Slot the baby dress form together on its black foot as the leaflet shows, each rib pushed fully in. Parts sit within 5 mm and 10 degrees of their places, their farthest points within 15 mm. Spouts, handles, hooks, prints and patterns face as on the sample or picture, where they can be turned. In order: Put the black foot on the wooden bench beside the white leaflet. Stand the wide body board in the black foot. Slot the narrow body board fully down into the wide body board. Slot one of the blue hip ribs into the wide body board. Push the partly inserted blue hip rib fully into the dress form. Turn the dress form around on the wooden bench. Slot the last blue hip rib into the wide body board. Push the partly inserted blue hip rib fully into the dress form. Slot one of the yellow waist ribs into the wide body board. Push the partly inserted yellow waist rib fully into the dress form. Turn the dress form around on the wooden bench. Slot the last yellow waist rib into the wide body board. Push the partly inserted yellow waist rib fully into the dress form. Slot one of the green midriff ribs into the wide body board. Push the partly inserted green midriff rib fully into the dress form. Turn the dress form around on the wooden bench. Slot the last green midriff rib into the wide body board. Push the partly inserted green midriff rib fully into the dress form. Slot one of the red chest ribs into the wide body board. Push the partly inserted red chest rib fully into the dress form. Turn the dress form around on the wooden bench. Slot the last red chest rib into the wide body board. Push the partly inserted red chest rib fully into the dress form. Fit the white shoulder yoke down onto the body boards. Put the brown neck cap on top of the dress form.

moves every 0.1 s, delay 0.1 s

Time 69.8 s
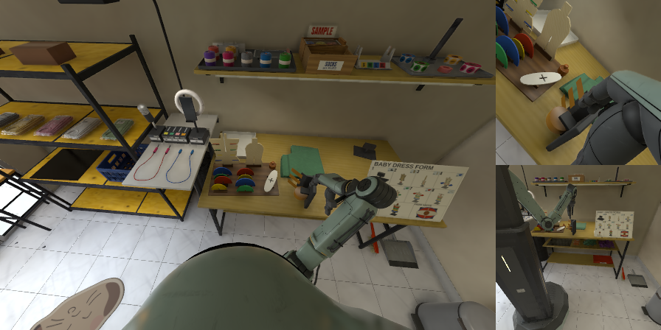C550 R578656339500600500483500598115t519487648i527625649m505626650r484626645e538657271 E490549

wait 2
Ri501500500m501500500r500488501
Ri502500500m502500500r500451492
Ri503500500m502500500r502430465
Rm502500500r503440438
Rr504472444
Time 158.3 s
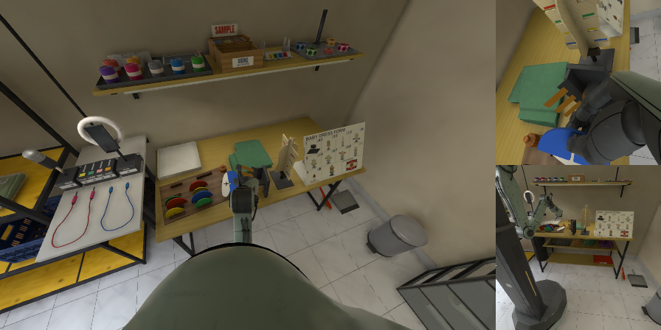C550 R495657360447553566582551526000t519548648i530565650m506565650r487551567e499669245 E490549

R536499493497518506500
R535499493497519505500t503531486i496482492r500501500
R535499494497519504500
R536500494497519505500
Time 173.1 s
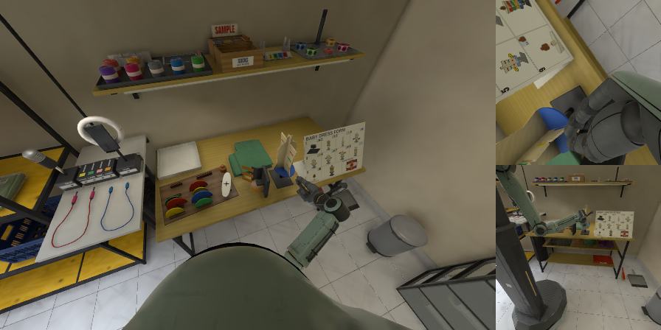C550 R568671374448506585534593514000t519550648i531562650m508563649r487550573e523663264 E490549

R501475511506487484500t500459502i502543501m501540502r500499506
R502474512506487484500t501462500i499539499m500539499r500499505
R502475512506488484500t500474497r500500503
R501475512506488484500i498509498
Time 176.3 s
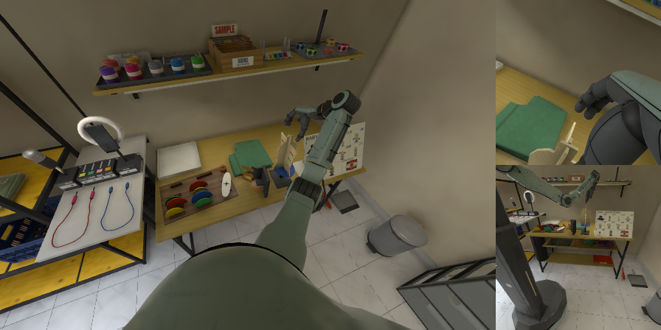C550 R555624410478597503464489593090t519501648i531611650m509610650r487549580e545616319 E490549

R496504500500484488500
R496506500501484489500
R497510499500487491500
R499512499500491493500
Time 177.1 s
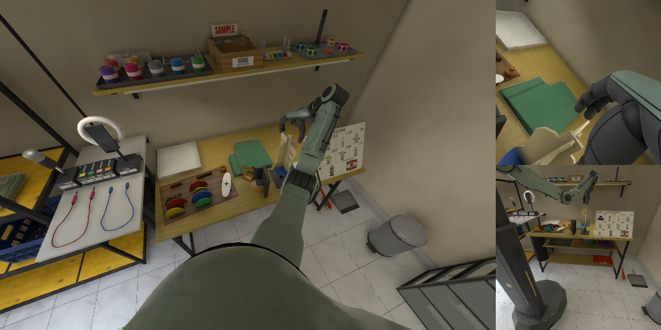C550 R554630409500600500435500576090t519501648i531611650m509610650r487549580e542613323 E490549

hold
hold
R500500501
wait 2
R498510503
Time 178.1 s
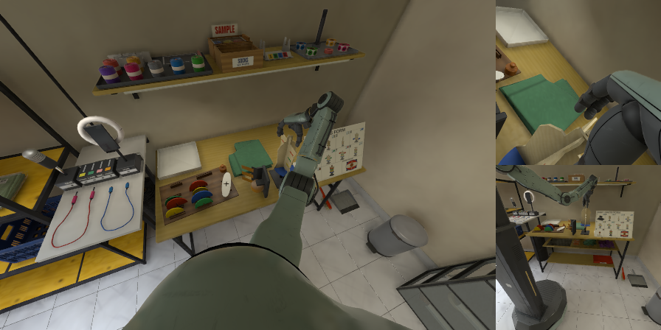C550 R553640411500600500436500576090t519501648i531611650m509610650r487549580e540616321 E490549

R500520499
R500511499501505500500
R500504500500510500500
R500500501500514500500
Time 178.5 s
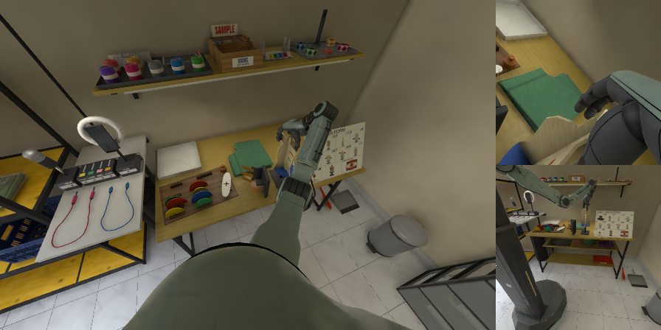C550 R553646411500600500441500581090t519501648i531611650m509610650r487549580e538621319 E490549

R499500500500517500500
R499500500500518500500m499500500
R499500500500519500500t505501501
R500500500500520500500t510501501
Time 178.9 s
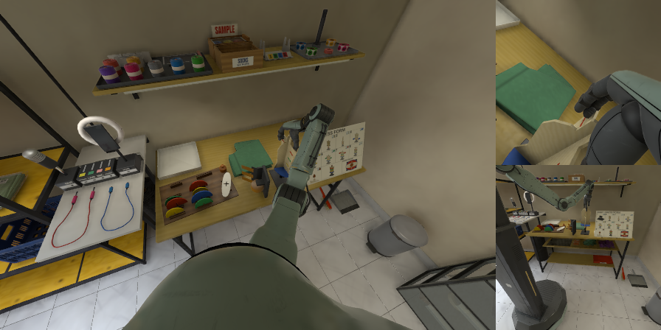C550 R553646412500600500463500593091t510500647i531611650m512612650r487549580e535627316 E490549

R500500500500521499500t513502502
R500500501500522499500t516502502
R500500501500522499500t517502502m495498500
R500500501500522499500t515502501m494499500
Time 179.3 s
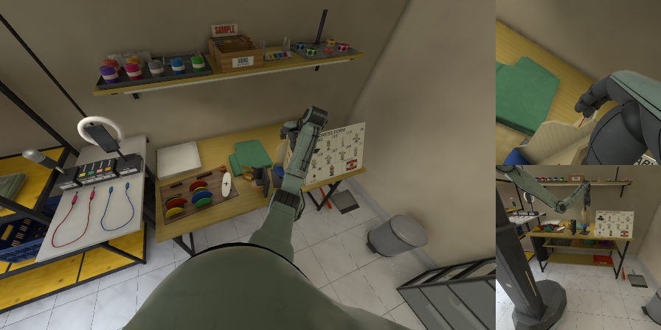C550 R553646412500600499492500600092t513500648i531611650m512612650r487549580e531631315 E490549

R500500501500523499500t509505501i500497500m495497500r500500499
R501500500500523499500t507509501i500496500m496495500r500500496
R501500500500523499500t507509501
R501500500500522499500t508507501r500500496
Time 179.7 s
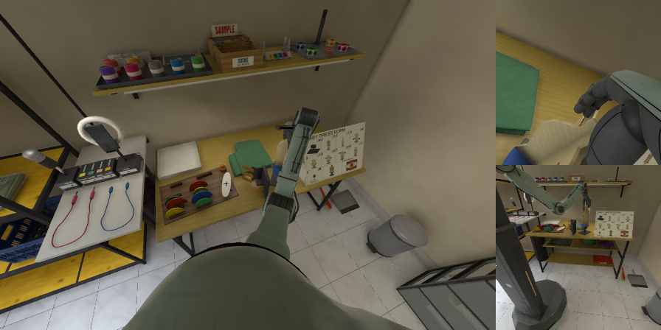C550 R553646412500600500517500599088t510503648i530607650m512613650r487549576e527634314 E490549

R500500500500522499500t509504501i500501500m496495500r500500497
R500500500500523499500t510502501i500502500m496495500r500500497
R501500500500523499500t510501501m496496500r500501498
R500500500499523500500r500501500
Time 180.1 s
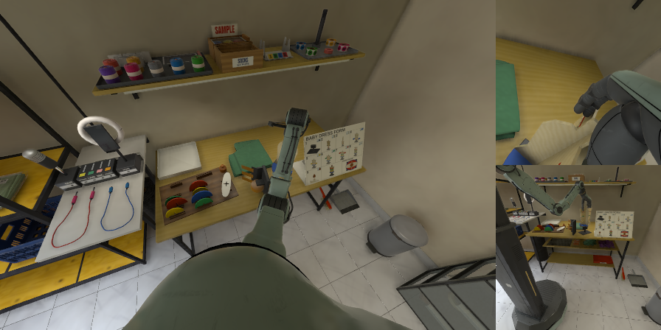C550 R553646412500600500543500590089t509503647i530608650m513613650r487549573e522636314 E490549

R500500500499523500500t510501502i500501500m495497500r500500502
R501500500499522499500
R501500500499522499500i500501500r500499503
R501500500499523500500t511501501
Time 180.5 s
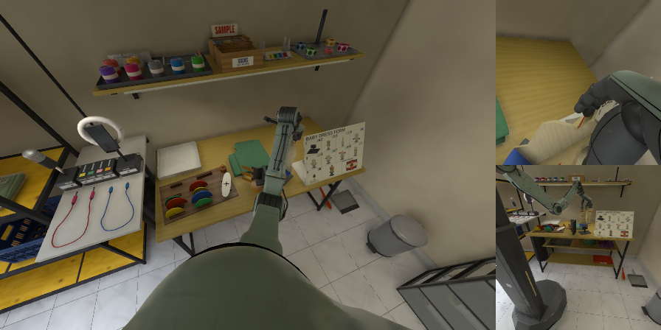C550 R554646412500600500566500575090t508502648i531609650m513613650r487549575e519635316 E490549

R501500500499523500500t511505501i500499500m495495500r500500501
R501500500499523499500t511507501i500498500m495494500r500501498
R500500499499523499500t511506502m495495500r500500497
R501500499500523500500t511503502r500500497
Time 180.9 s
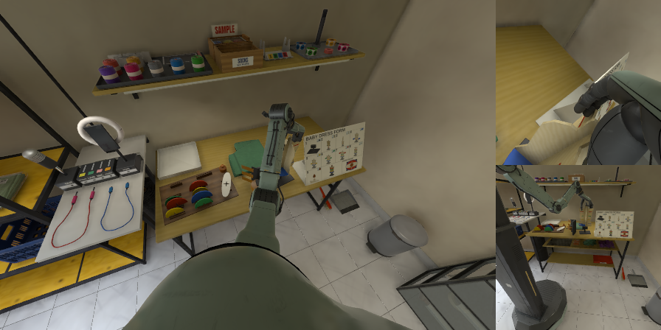C550 R554646412500600500585500553088t509504647i530608650m513613650r487549574e515632319 E490549

R501500500500523500500t511502502i500501500m495496500r500501498
R501500500499522500500t511501501r500501500
R501500499499522500500i500502500m495497500r500500502
R501500499499523500500t511501501
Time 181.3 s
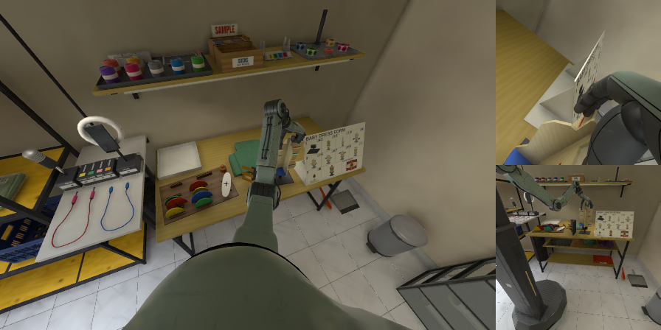C550 R554646412500600501596500528089t508503647i531609650m513613649r487550573e513627323 E490549

R501500499499523500500r500499503
R501500499499523500500t511500502
R501500499499523500500r500500502
R501500498499523500500
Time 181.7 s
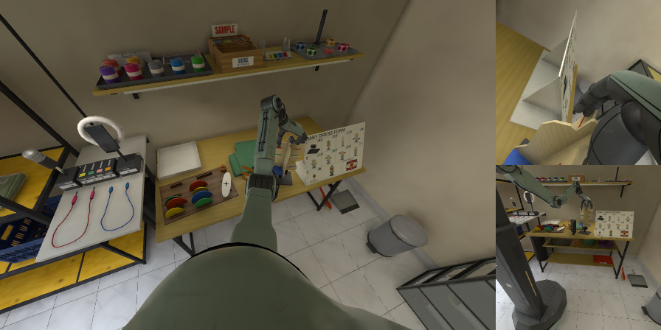C550 R555646412500600500600500500090t508502648i531610650m513613649r487549576e512620328 E490549

R501500498499522500500t511503501r500500501
R501500499500519500500t511506501i500498500m495495500r500500499
R501500499500513500500t512508501i500497500m495494500r500500497
R500500499499499501500t511505502i500498500m495495500
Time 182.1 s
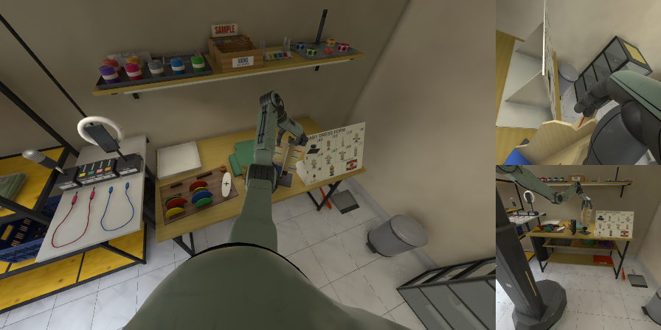C550 R555646411500600501598500480088t509503647i530608650m513613649r487549576e512614332 E490549

R499498499499486501500t511503502i500501500r500500497
R499489500500489500500t508501501m497497500r500501498
R499481500500497500500t504499500r500501499
R499485500i500501500r500500501
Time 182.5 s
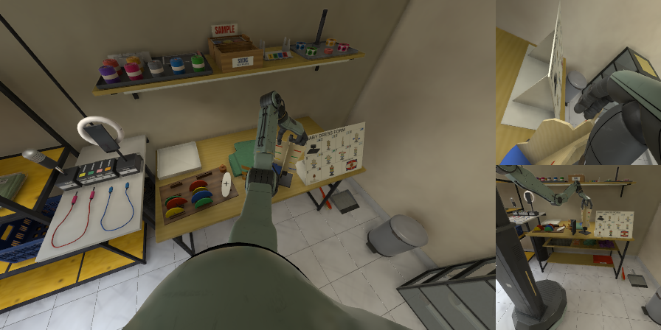C550 R555642411500600500600500495085t518505649i531609650m508609649r487550573e512617330 E490549

Rt501498500m500501500r500499503
Rt500498500r500499506
Rt500497500i500502500r500499506
R500498500m500501500
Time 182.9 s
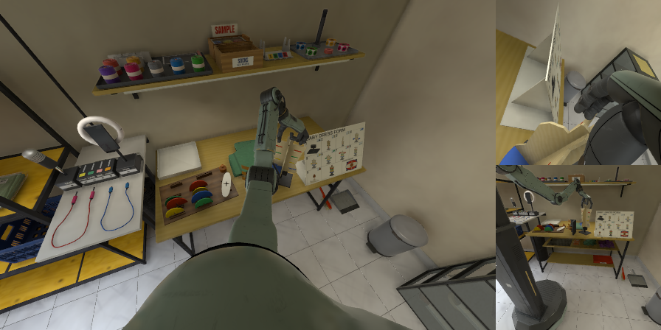C550 R555640411500600500600500494088t519503649i531610650m508610649r487549578e512616331 E490549

R500489500i500501500
R500480500
R500476500
R500477500
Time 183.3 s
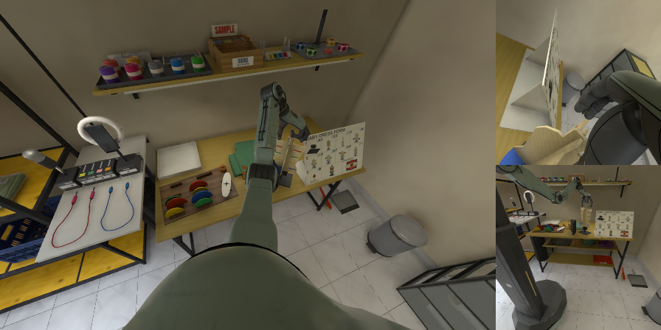C550 R555633411500600500600500494090t519502649i531611650m508610649r487548580e513613332 E490549

R500485500
hold
R500500500
hold
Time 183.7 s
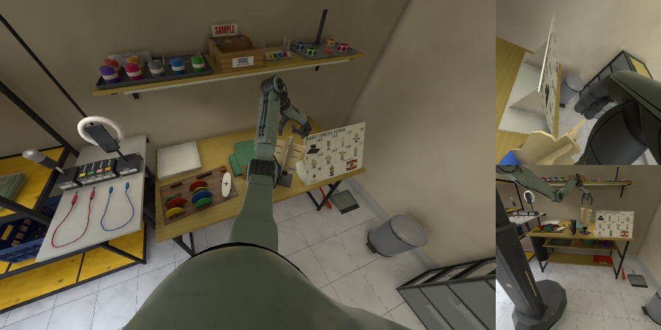C550 R555630411500600500600500494090t519502649i531611650m508611649r487548580e513611333 E490549

R500499500500499500500t500502500i500499500m500498500
R498496504501496500500t500505500i500495500m500494500
R496492508503491500500t500509500i500492500m500491500
R491489511504486501500t500511500i500490500m500489500
